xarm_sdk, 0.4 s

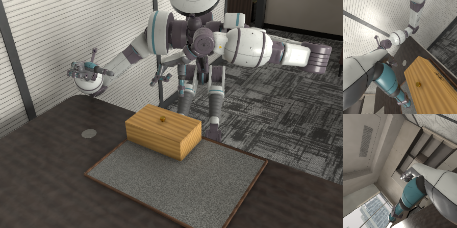R 706 -304 1149, 51 85 14, 75 -53 41, 119, tips 21 -14 152, 30 130 154, 6 130 155. L 593 -51 1038, 41 -21 -89, 35 93 -6, 85, tips 21 13 152, 21 -129 153, 9 -55 93. Camera 1836 263 1760, -81 -19 -55, -21 98 -4
right.set_servo_cartesian([705.8, -304.0, 1148.8, 70.4, -64.5, 166.4])
right.set_gripper_position(850)
right.move_thumb(21.3, -13.6, 151.9)
right.move_index(29.9, 129.6, 153.6)
right.move_middle(5.8, 130.2, 154.5)
left.set_servo_cartesian([592.9, -51.3, 1038.2, -176.4, 26.9, 160.8])
left.set_gripper_position(608)
left.move_thumb(21.4, 13.5, 151.9)
left.move_index(21.2, -129.5, 152.5)
left.move_middle(8.7, -54.5, 93.0)

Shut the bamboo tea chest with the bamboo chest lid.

right.set_servo_cartesian([706.0, -304.2, 1149.4, 70.5, -64.5, 166.4])
right.move_thumb(21.2, -13.5, 151.9)
left.set_servo_cartesian([586.7, -48.2, 1051.2, -176.4, 26.6, 160.8])
left.set_gripper_position(607)
left.move_thumb(21.3, 13.1, 152.2)
left.move_index(21.3, -129.0, 152.9)
left.move_middle(8.7, -54.5, 93.1)
